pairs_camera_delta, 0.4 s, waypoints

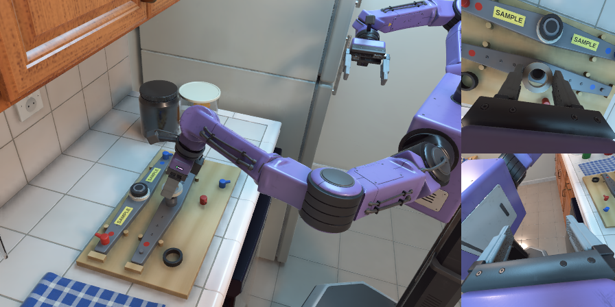R 383 -219 1058, -20 87 -45, -98 -17 11, 94. L -152 80 947, -41 70 59, 17 -58 80, 52. Camera 742, 8 -80 -60

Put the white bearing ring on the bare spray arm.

R: position x=+0 y=+0 z=-1 | L: position x=-4 y=+4 z=+6 rotation rx=+0.3 ry=-0.1 rz=+0.2 grip=-4
